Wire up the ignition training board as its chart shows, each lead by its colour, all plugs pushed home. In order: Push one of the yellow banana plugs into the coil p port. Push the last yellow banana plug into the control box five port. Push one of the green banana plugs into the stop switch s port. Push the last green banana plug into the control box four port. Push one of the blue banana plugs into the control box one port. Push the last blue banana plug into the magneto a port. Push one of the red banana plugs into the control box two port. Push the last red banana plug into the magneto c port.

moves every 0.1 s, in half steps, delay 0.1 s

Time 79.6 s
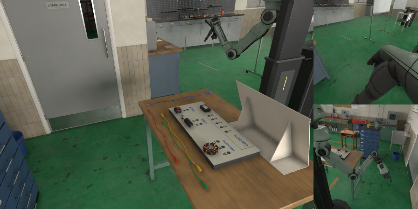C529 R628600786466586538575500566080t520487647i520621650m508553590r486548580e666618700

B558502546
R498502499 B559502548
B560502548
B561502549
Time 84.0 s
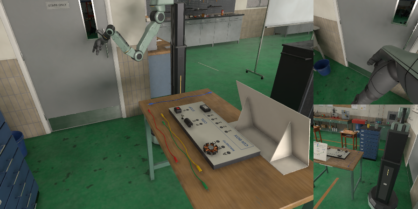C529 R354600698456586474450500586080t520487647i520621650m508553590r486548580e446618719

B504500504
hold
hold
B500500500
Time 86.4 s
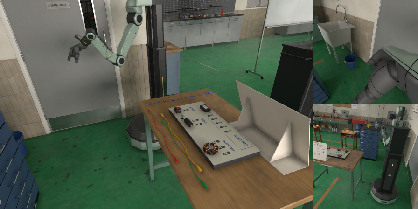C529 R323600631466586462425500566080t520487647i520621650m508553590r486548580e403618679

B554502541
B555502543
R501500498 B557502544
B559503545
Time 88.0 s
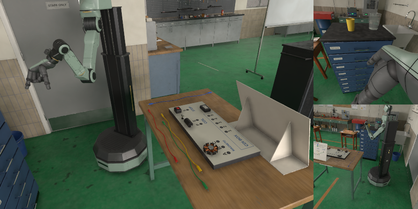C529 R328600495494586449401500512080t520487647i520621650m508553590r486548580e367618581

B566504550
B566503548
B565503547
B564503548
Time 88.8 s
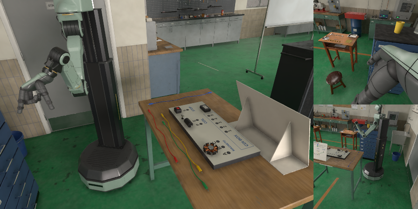C529 R363600432510586450402500480080t520487647i520621650m508553590r486548580e373618526

B558503543
B557503542
B556502539
B554502538
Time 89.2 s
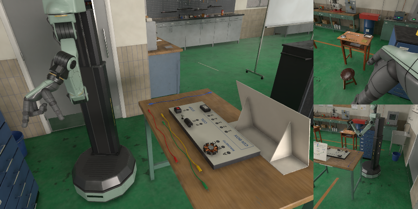C529 R384600408517586452406500467080t520487647i520621650m508553590r486548580e381618502

B552502538
R500500502 B550502536
B548502534
B546502533
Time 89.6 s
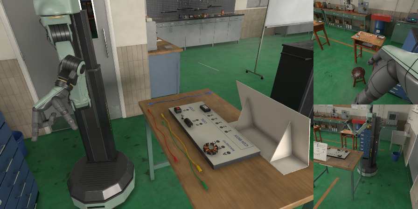C529 R405600390523586454410500455080t520487647i520621650m508553590r486548580e390618483

R500500500 B543501530
B541501528
B538501528
B536501526
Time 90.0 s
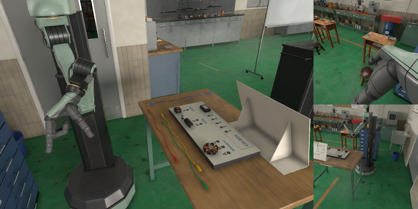C529 R424601377527586457415500447080t520487647i520621650m508553590r486548580e400618468

B534501523
B531501521
B528500519
B525500517
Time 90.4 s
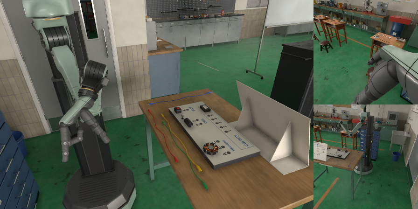C529 R439601368530586459419500441080t520487647i520621650m508553590r486548580e408618457

R497498501 B522500516
B519500514
B516500512
B513500511
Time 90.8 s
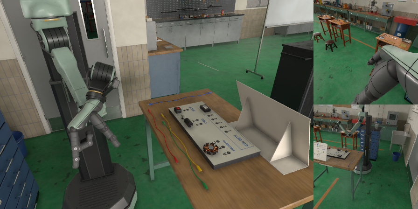C529 R447600363532586460422500437080t520487647i520621650m508553590r486548580e413618450

B510500510
B507500508
B504500505
B502500503
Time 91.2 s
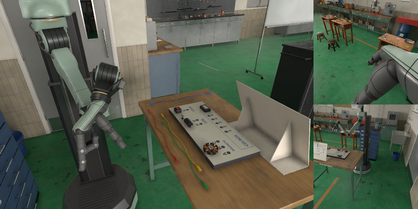C529 R451600361533586461423500436080t520487647i520621650m508553590r486548580e416618448

B503500507
B505500514
B508500522
R503502499 B511500529
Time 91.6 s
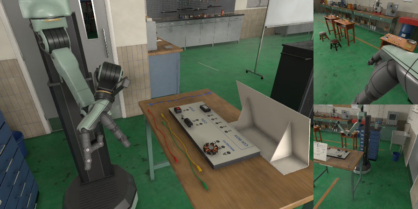C529 R458600363535586462426500433080t520487647i520621650m508553590r486548580e419618448

B515501536
B517501542
R503500499 B519501546
B521501551
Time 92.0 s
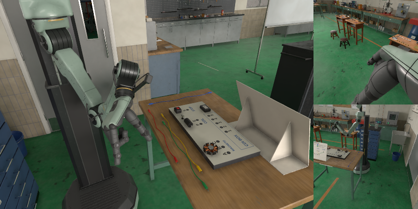C529 R480600369539586467436500424080t520487647i520621650m508553590r486548580e430618449

R502500501 B523501556
B525501560
B526501563
B526502564
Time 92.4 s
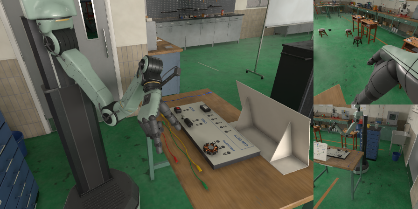C529 R510600383544586475451500413080t520487647i520621650m508553590r486548580e445618451

B526502565
B525502562
B525502561
B524501558
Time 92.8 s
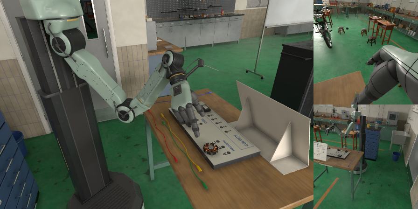C529 R538600404549586484469500405080t520487647i520621650m508553590r486548580e461618458

B522501554
B520501552
B518501547
B516501540
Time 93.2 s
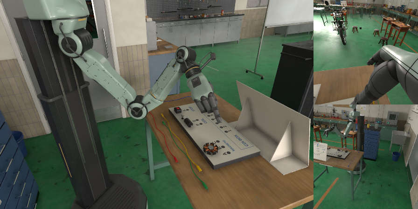C529 R557600423550586492485500401080t520487647i520621650m508553590r486548580e472618465

B513501533
B510501526
R497500499 B507501518
R497498499 B504501511
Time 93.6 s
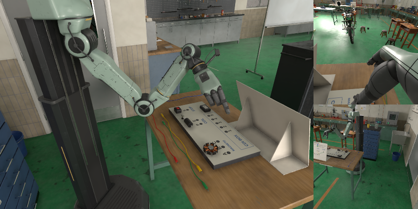C529 R565601435551586496493500400080t520487647i520621650m508553590r486548580e478618469

R497498497
hold
hold
hold
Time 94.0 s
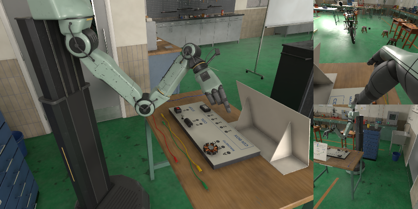C529 R565600435551586497494500400080t520487647i520621650m508553590r486548580e478618469

hold
hold
R500500500
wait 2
R485512519499496498500t500503501i500498500
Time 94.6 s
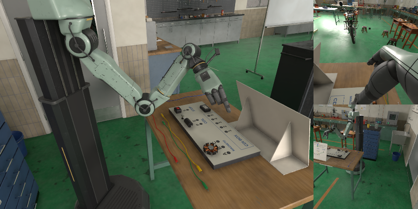C529 R566600435551586497494500400080t520487647i520621650m508553590r486548580e478618469

R466524541499488496500t500506501i500494500
R449536559496478495500t500509501i500492500
R438546573496472493500t500511500i500493499
R432552581496468495500t500511500i500493499
